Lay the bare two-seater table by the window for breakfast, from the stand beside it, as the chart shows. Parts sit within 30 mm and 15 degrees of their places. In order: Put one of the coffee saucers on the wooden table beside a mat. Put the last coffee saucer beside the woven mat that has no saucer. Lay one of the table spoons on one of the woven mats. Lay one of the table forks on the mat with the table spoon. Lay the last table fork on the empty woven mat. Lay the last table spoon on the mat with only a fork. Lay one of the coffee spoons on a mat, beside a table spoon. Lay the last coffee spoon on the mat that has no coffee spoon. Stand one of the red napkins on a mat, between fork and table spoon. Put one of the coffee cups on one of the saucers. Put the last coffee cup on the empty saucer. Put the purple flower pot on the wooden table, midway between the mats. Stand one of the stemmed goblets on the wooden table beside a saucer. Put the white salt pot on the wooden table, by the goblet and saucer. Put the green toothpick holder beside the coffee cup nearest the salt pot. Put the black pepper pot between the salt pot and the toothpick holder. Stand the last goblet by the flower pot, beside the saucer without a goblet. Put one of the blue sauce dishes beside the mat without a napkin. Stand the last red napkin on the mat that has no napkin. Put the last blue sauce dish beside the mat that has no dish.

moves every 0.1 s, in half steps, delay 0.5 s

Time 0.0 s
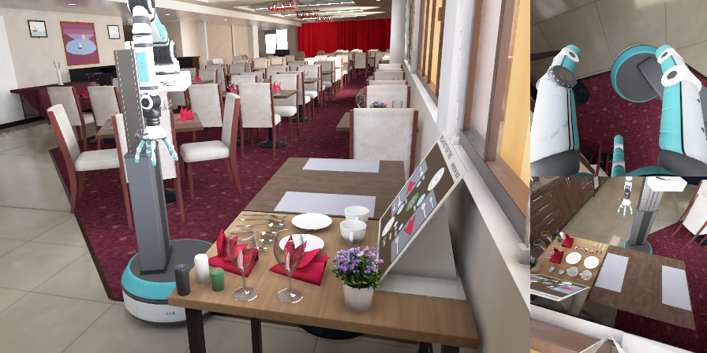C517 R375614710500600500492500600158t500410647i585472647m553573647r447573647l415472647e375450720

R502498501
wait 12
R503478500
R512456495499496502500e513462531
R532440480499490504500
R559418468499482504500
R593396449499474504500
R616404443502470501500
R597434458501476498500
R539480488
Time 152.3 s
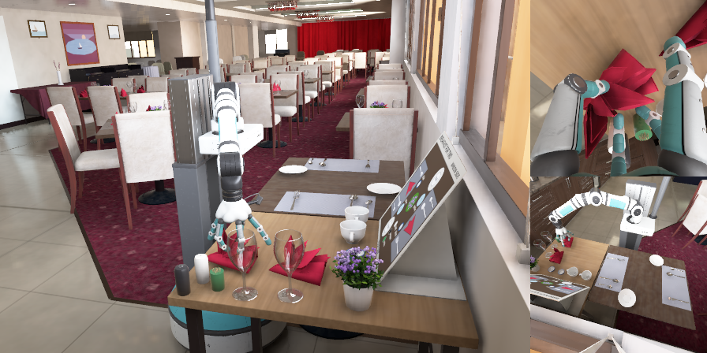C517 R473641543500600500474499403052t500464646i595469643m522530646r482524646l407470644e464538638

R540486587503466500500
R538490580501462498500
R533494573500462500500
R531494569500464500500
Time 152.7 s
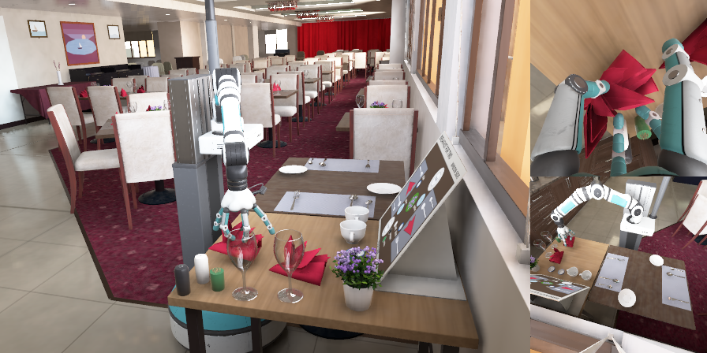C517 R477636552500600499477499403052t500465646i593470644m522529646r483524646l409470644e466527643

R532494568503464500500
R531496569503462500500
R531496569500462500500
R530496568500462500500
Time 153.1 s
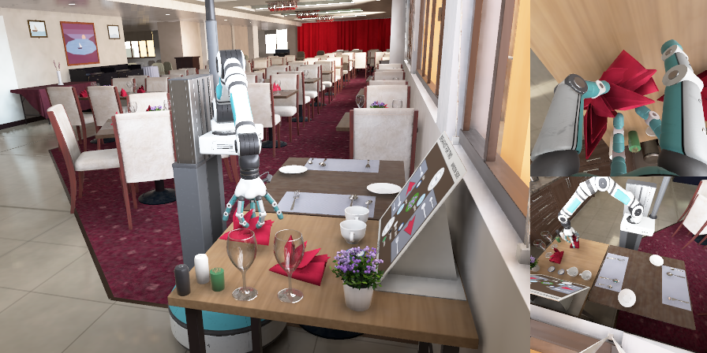C517 R487634572500600499505499400051t500465646i592470644m521529646r483523646l410471645e470510654

R531496569500462500500
R531498569501462498500
R531498569501462498500
R531498569502462501500
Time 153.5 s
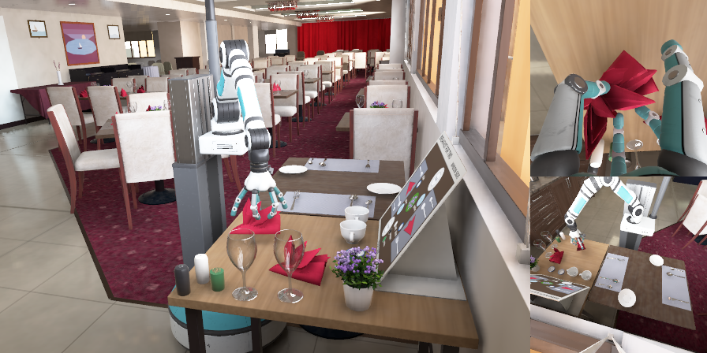C517 R493633585500600500529500404050t500465646i592470644m521529646r483523646l410471645e473504660

R532496568500464500500
R532498568500464500500
R530498568500462500500
R530498568501462498500
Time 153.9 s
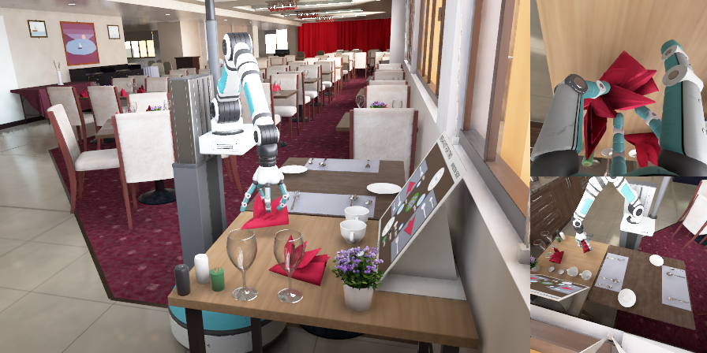C517 R501633601500600499558499419050t500466646i592470644m521529646r483523646l410471645e476497669

R531496569503462500500i498500500m497494498r504496498l501500500
R531498569502462501500
R531498569500462500500i498500501
R531498567501462498500m496495498r502496498
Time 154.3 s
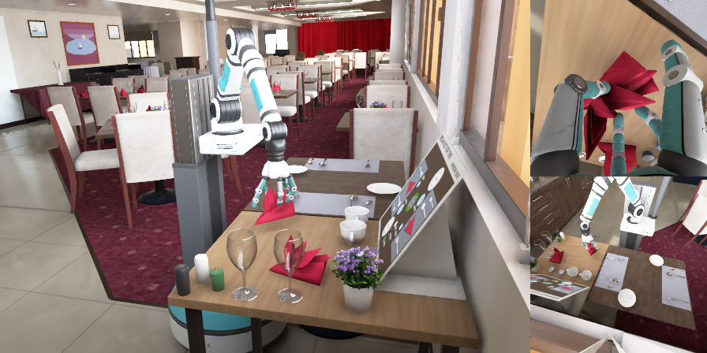C517 R508633614500600499576500435049t500466645i592470644m521528646r483523646l410471645e478493675

R531498567501464498500
R531498567501464498500r502496499
R530498568500462500500
R530498568500462500500
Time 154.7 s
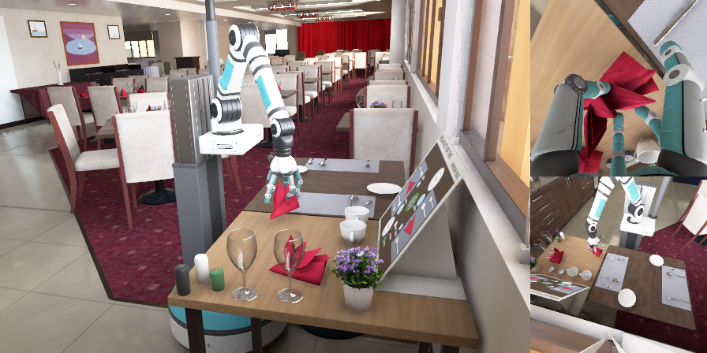C517 R515633631499600500593500463049t500466645i590471645m521528646r484522645l411471645e482489684

R532498568501462498500t500507498
R531498567503462500500
R531498567503462500500
R530498568501462498500r503496498
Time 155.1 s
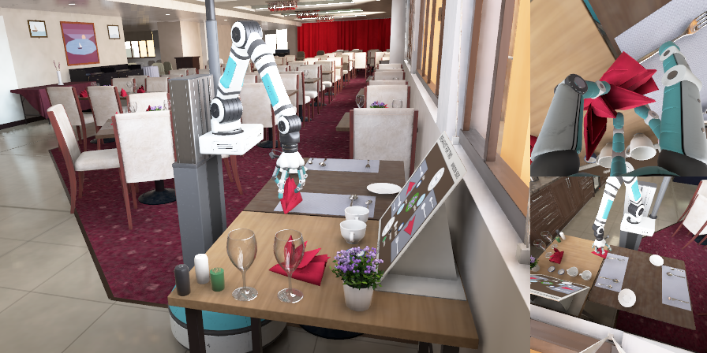C517 R523633645500600500600500491048t500466645i589471645m521527646r484522645l411471645e484487691

R530498568500464500500
R530498568500464500500
R531498567501462498500
R531498564501462498500
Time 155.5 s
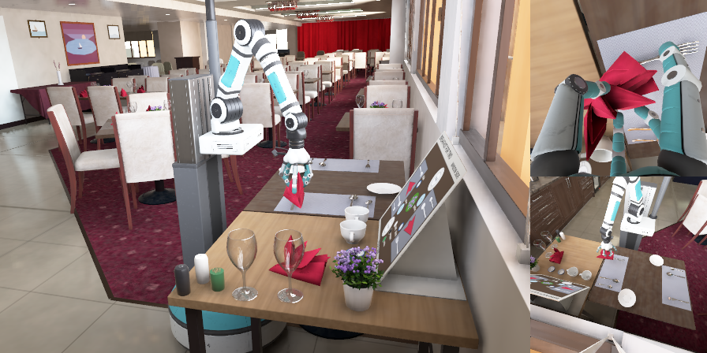C517 R530633660500600500598500520048t500466646i589471645m520527646r484522646l411471645e487485697

R529498565501462498500
R531498567501462498500
R531498567503462500500
R531498567502462501500
